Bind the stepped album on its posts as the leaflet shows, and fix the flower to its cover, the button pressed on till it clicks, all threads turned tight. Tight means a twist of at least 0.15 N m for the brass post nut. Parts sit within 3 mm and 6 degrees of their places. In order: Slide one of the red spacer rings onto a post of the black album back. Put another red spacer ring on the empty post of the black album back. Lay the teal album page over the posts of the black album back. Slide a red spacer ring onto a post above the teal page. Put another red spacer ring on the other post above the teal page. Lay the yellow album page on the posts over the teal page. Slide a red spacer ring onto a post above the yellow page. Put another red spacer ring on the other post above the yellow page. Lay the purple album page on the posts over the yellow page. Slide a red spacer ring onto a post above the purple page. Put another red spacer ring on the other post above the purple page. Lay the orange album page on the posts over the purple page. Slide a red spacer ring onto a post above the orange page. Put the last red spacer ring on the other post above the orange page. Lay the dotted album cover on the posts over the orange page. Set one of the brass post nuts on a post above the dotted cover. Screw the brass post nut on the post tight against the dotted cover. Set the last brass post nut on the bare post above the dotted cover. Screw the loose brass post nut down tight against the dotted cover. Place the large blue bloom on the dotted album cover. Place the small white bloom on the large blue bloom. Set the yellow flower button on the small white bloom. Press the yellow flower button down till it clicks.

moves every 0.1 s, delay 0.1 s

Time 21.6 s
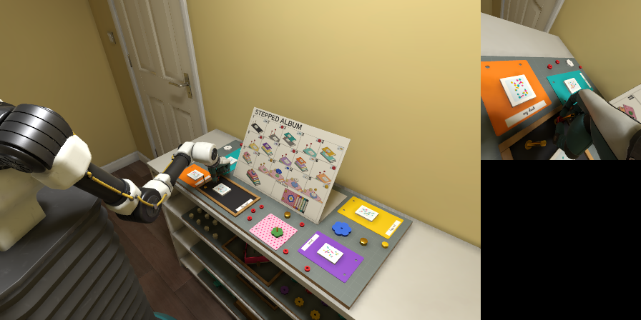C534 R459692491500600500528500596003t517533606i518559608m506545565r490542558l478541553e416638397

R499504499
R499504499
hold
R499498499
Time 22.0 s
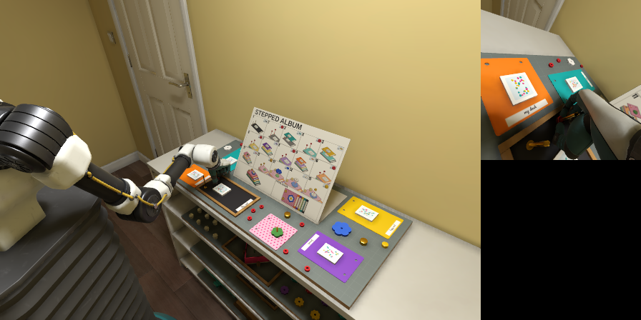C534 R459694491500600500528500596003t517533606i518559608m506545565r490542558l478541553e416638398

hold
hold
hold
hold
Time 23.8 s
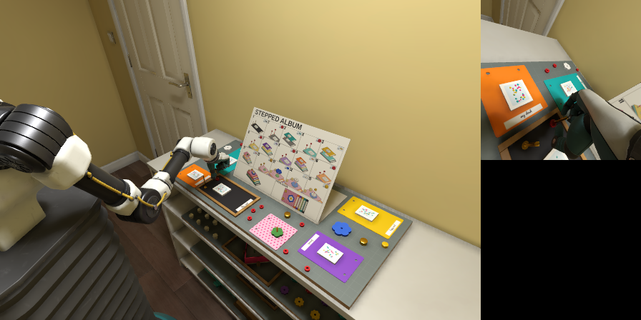C534 R459684491500600500528500596010t517529607i517565608m506543573r490542563l478541557e416638397

R504478495
R511487489r500499501l501499501
R519496479
R528500471r500499501
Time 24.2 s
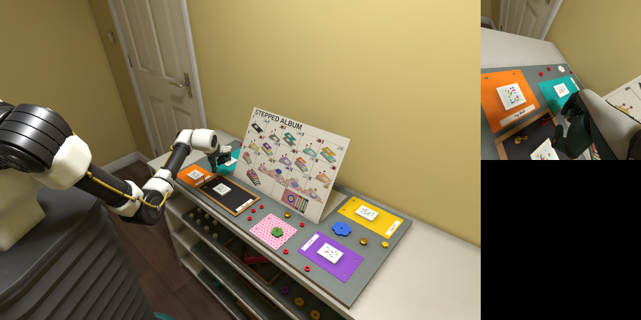C534 R463677487500600500528500596010t517529607i517565608m506544574r490541565l478540559e420638393

R535503464l501499501
R540504460
R542506456
R542506456
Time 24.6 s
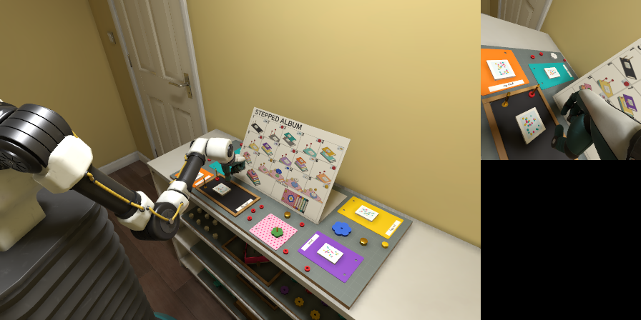C534 R477679472500600500528500596010t517529607i517565608m506544574r490540566l479539560e431639381

R541506458500501500500
R539505461
R533505466
R528504472
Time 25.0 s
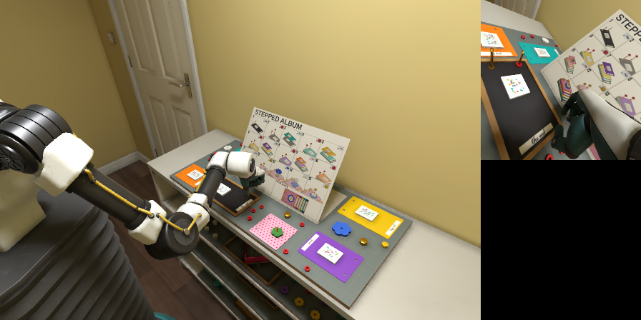C534 R493682455500600500528500596010t517529607i517565608m506544574r490540566l479539560e446633363

R522502478
R515500485
R508500491
R503499496
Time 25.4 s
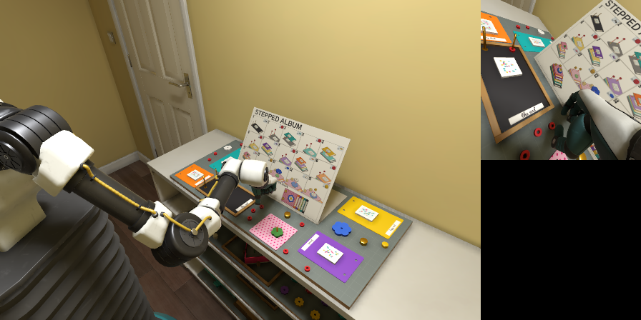C534 R501683446500600500528500596010t517529607i517565608m506544574r490540566l479539560e453627355

hold
hold
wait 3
R499499501
hold
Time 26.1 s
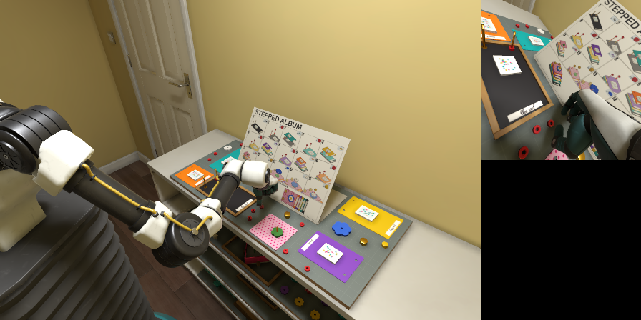C534 R502684445500600500528500596010t517529607i517565608m506544574r490540566l479539560e454626354

hold
hold
R499504501t500498500i500501500
R499511501
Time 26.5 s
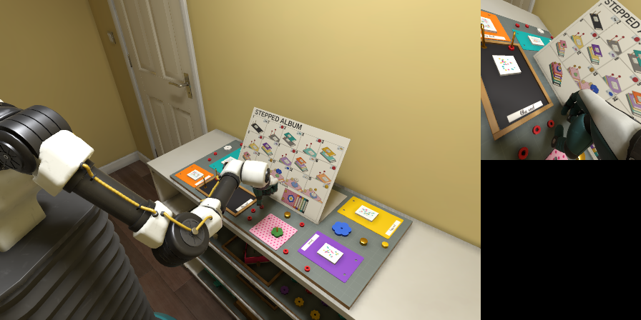C534 R502684445500600500528500596010t517529607i517565608m506544574r490540566l479539560e454626354

R498517501
R499519501
R499516501
R499512500
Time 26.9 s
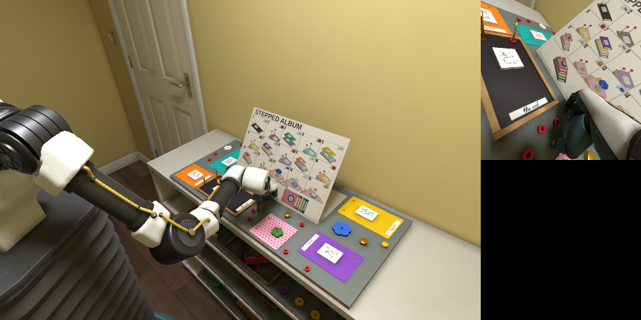C534 R502692446500600500528500596012t517527607i517566608m506544574r490540566l479539560e451629358

R499507500501500499500
R499505500
hold
hold
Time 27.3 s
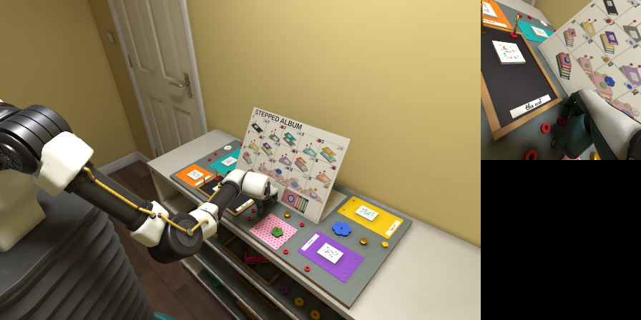C534 R502695446501600501528499596012t517527606i518566608m506544574r490540566l479539560e449630359

Ri500501500
hold
Rt501500500
Rt500505500i500496501
hold
Ri500495500
Ri501495500
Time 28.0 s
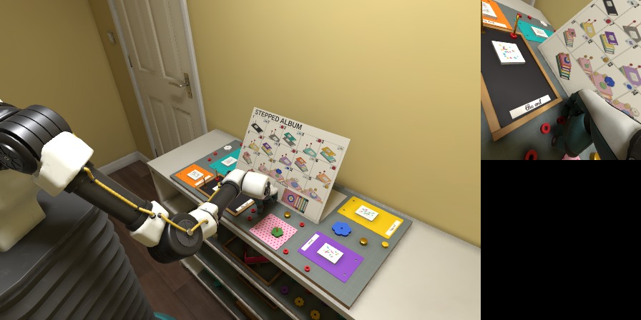C534 R502695446501600501528499596007t517531606i518564608m506544574r490540566l479539560e449630360

Rt501501500i501495500
Rt501498500i501495500
Rt500496500i500495500
Rt500501499i500499499
